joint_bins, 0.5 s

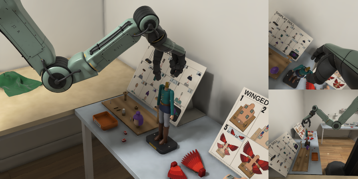R joints 19 24 104 15 -94 -20, 661 -129 1069, 0 0 -100, 99 11 0, 58, tips 19 18 148, 31 94 150, 8 95 150, -13 48 80. Torso joints 762. Camera 33 -1038 1590, 42 77 -47, 89 -46 2

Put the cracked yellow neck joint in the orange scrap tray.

128 123 123 128 138 125 96 128 134 128 128 121 128 128 121 129 128 128 128 128
